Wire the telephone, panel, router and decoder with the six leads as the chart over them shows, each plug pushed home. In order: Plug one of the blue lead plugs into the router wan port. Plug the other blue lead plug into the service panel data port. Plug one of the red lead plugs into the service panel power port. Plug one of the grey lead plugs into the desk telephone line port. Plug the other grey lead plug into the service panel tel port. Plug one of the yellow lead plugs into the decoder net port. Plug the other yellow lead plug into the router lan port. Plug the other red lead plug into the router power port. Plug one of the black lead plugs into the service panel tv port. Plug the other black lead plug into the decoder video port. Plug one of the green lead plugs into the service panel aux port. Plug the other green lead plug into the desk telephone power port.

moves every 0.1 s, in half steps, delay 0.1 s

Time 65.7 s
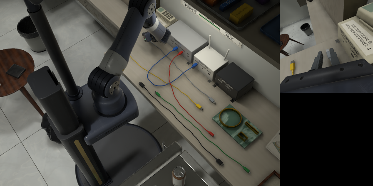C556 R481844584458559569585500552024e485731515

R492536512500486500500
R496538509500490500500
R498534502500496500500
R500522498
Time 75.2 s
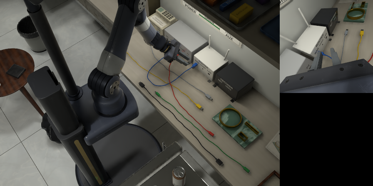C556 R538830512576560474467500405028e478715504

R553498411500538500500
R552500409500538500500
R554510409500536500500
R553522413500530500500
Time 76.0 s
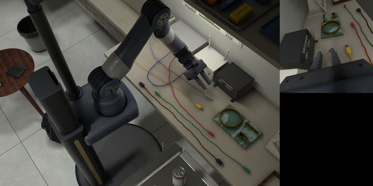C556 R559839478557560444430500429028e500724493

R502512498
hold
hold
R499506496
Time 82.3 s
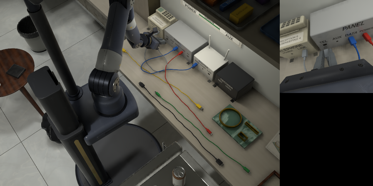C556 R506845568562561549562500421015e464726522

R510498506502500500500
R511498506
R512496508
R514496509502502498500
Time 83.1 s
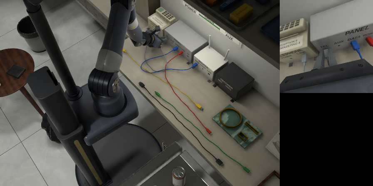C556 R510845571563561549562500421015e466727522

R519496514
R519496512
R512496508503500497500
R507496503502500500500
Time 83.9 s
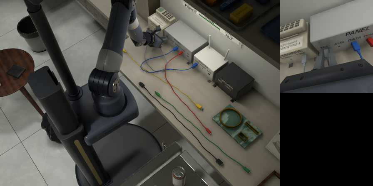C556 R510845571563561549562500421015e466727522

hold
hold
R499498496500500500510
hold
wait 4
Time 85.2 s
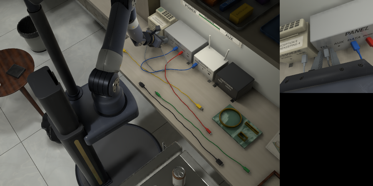C556 R510844570563561549561500421025e465726522

R489440459500506500500
R499440439500514500500
R515454417500526500500
R527474408500534500500
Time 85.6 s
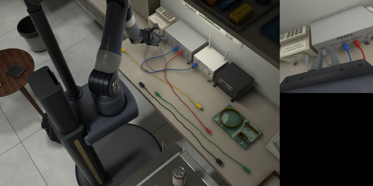C556 R508834562565561545557500418025e462716514

R536488408500538500500
R538496410500540500500
R538498412500540498500
R536500410500542498500
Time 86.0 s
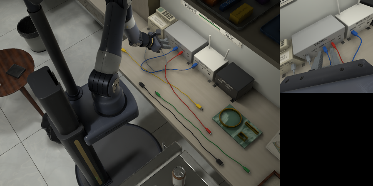C556 R515830543574561527534500406025e463712509

R534500413500540500500
R534500411500540500500
R536500408500540500500
R534500411500540500500
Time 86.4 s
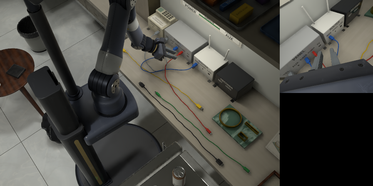C556 R523830524579561504505500400025e468711506

R533498413500538500500
R532498411500540500500
R532500411500540500500
R533500413500538498500
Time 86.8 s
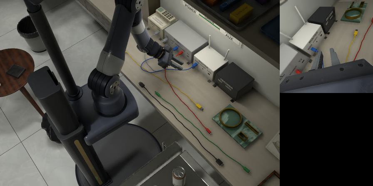C556 R530830505577561481475500403025e475711502

R530498412498538498500
R528498412500538500500
R529500414500538500500
R532504411500540500500
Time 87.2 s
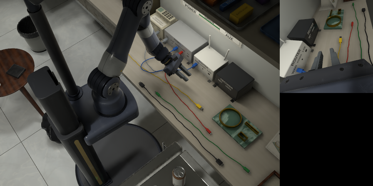C556 R536830487568561460449500414025e483712496

R532512409500538500500
R529528418500530500500
R523548436500518500500
R518552459500508500500
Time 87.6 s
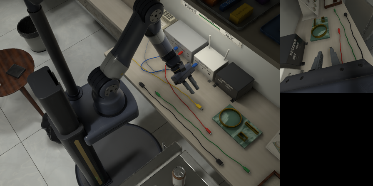C556 R543834468555561443428500431025e494716489

R508538482
R501522494
R500508498
hold
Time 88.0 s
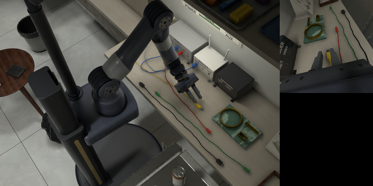C556 R546842462552561441425500434025e501723489

hold
R502504498
R503514495
R507528492498502500500
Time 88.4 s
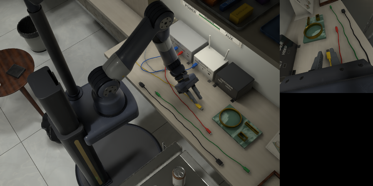C556 R546843462553561441425500434025e502724489

R506540490498504500500
R505540493
R501534496
R500520498
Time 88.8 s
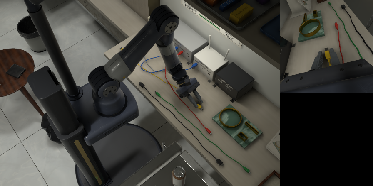C556 R548852460551561439424499435025e507731490

R498510498
hold
hold
R500500500500500500475
hold
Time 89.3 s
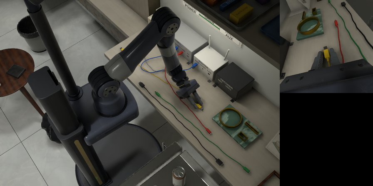C556 R547854460552561440424499435025e508734491

hold
R498498498
hold
hold
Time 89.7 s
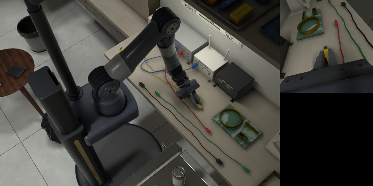C556 R547854460551561439424499435015e508734491

hold
R500490498
R500478498
R500462500502496500500
R502452502500490500500
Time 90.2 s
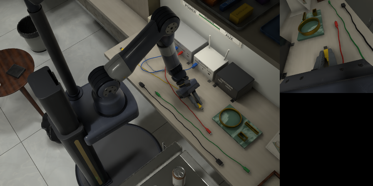C556 R547852460551561440424499435015e507732490

R505458503500480500500
R505470505500470500500
R506476507500464500500
R508476509500462500500
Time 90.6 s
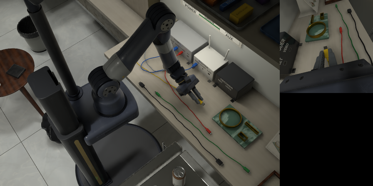C556 R548843461560561448434499424015e503723486

R508478509500462500500
R508480510502462500500
R510480510502462500500
R511480512500460500500
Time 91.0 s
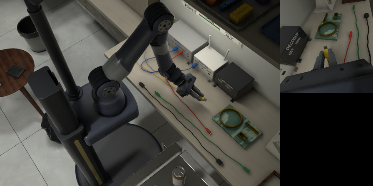C556 R550839464572561467458499409015e502718480

R512482516500460500500
R514484517500462500500
R516488517500462500500
R516492517500460500500
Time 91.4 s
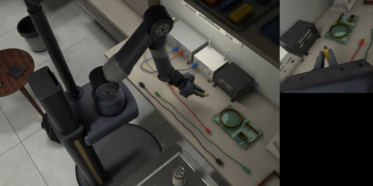C556 R553835467578561489486499401015e501714471

R514494519502460500500
R515496521502462500500
R516496519500462500500
R516498519500460500500
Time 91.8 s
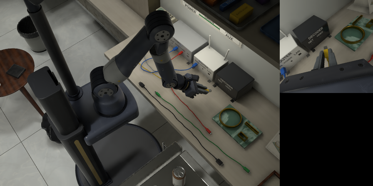C556 R557834471578561512515500401015e502713463

R515498521500460500500
R515500521500462500500
R512502520500462500500
R512504518500466500500
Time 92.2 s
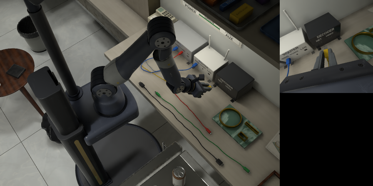C556 R561833476571561533543499410015e504714455

R516506519500474500500
R523508522500482500500
R520508518500490500500
R513506514
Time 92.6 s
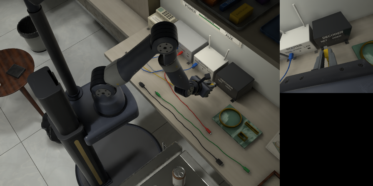C556 R564835480563562547560499420015e506717452

hold
hold
R500498498
hold
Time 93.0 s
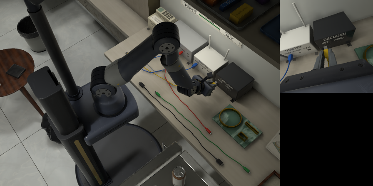C556 R566836482562562548561499421015e507718453

hold
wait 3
R501512504
R506526507
R510538510502498500500
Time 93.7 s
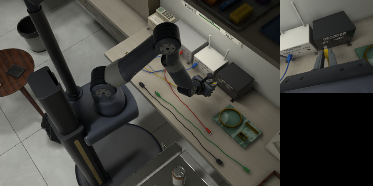C556 R567838483562562548561500421015e508719453

R515538513
R515526513
R513510512
R510502508
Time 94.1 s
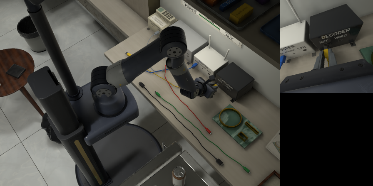C556 R570845485562561549562500422015e514726455

R510498506
R510498506
R510498508502500500500
R510498510
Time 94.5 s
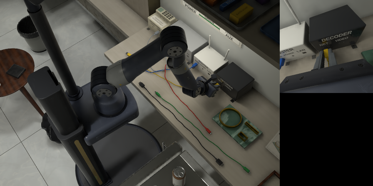C556 R572845487562561549562500422015e514727456

R513498512502500498500
R515498511
R517498513
R520498516503498495500
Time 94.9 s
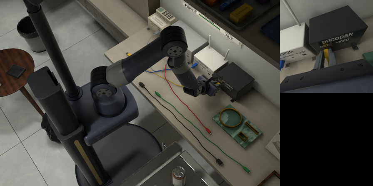C556 R574845488562561549562501421015e515727457

R519496514
R519496514503500495500
hold
R512498510501500496500
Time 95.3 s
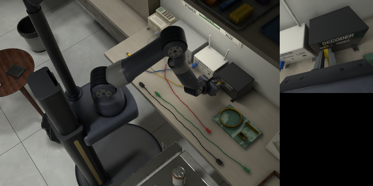C556 R574845488562561549562501421015e515728458

R505498505500498498500
R500498502
R498498498500500500500
R498498498
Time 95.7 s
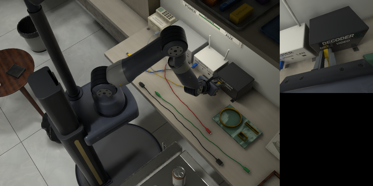C556 R574845488562561549562500422015e515727458

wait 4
R496498499
hold
hold
R498498498
hold
hold
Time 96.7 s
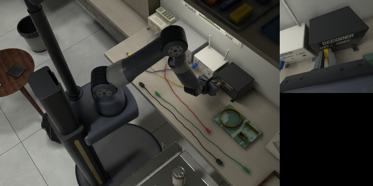C556 R574845488562561549562500422015e514727458

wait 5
R498498498500500500510
hold
hold
R500498500
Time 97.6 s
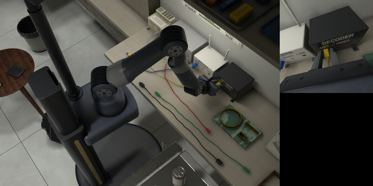C556 R574845488562561549562500422025e514727458

R498496500
R493486495
R484474493
R472456492500498500500
R457442499500492500500
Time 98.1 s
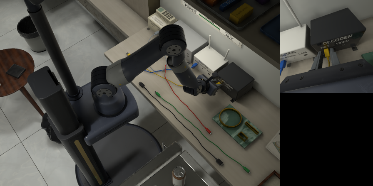C556 R572842488562561549562500421025e513725457

R434446518500482500500
R418458536500474500500
R414476547500466500500
R419492550502462500500
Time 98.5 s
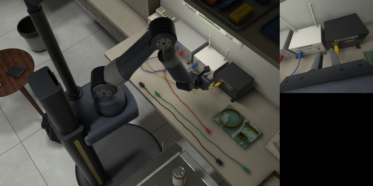C556 R559831491556562556571500429025e503714456

R419500552502460500500
R419500552500460500500
R419500552500460502500
R421500550500460502500
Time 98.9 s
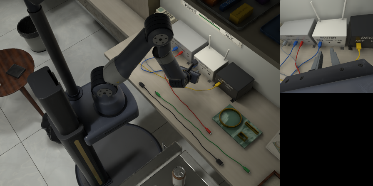C556 R542830502538561569588500452025e501712459

R418500548500460500500
R418500548500460500500
R420498548500460500500
R420498548500460500500
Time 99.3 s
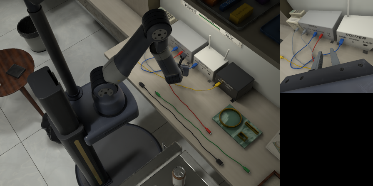C556 R525830513516562577598500480025e499711464

R418500548500460502500
R420500546502462502500
R419500544502462500500
R421498543500460500500
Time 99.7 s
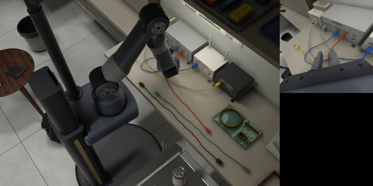C556 R507830523493561579600500509025e497711472

R419498544500460500500
R421498543500462500500
R421500542500462500500
R421500542500460500500
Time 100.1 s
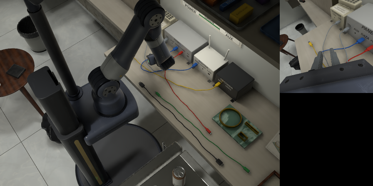C556 R490830533471562573593500537025e493711482

R423498541500462502500
R419500544500462502500
R418514546500466500500
R419528544500472500500
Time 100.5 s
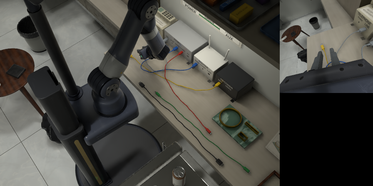C556 R472831543451562561578501562025e486712493

R442542533502482500500
R464550522
R484540510500498500500
R495522503
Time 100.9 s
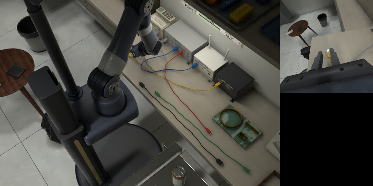C556 R459839551442562554568500573025e483720506

R500508500
R500502498
hold
hold
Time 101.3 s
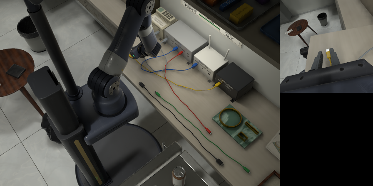C556 R458843551442562553568500573025e483723508

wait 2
R502500498
hold
R502498500
hold
R500498498
hold
R498504498
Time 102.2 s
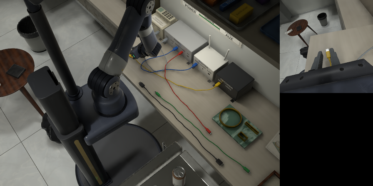C556 R459843551442562553568500573025e484723508

R496510501
R491520506
R488534509502502502500
R489542506
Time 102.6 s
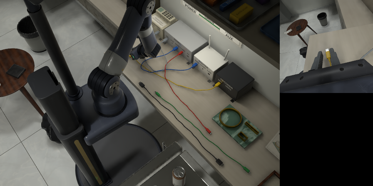C556 R457846552442562554568500573025e484725510

R497538503
R498526500
R500514498
hold
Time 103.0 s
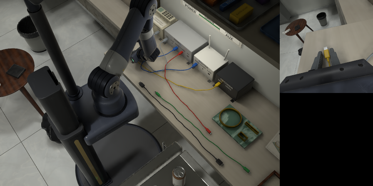C556 R456853553442561554569500573025e486733515

hold
R500498498500500500475
hold
hold
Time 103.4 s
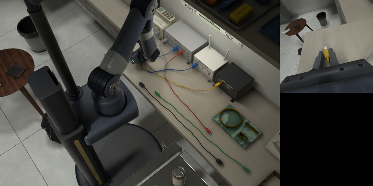C556 R456854553442561554569500573016e486734515

hold
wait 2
R500488498
R500474498
R503454495500502500500
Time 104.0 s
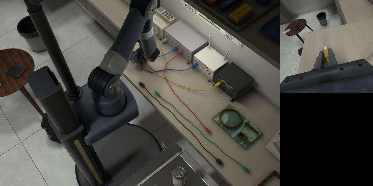C556 R456852553442561554569500572015e486733515

R509438492500504500500
R529430482500514500500
R547434470500526500500
R559454461500534500500
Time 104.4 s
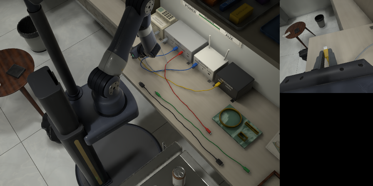C556 R461839551447561559574500567015e483721507

R563476460500536500500
R567490459500538500500
R565496459500538500500
R567498459500540500500
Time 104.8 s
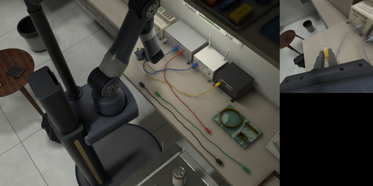C556 R475834542465561571590501544015e487714495

R567498459500540500500
R566498457500538500500
R566498457500538498500
R566498457500538498500
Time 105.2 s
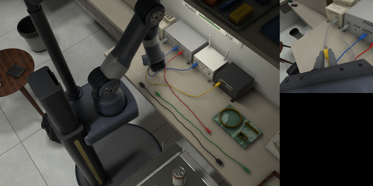C556 R489834533487561578599501516015e493714486

R566498457500538500500
R565498458500538500500
R566498455500540500500
R568496455500540500500
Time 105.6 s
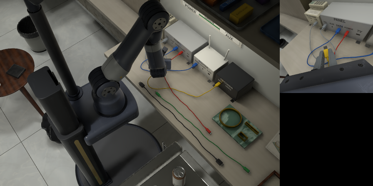C556 R504834524510561579599500487015e497713478

R568496455498540500500
R566498453498538498500
R566498453500538498500
R566498453500540500500
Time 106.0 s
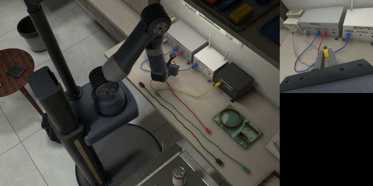C556 R519833514532562572591500459015e499713472

R566496453500540500500
R567496451500540500500
R569498450500538500500
R575500451500536498500
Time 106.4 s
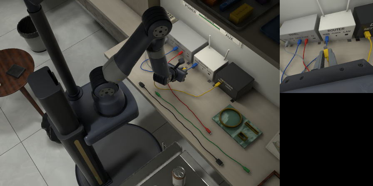C556 R534833504551562560576501435015e500712468

R580504454498532498500
R574508472498520500500
R562512493500510500500
R540510504
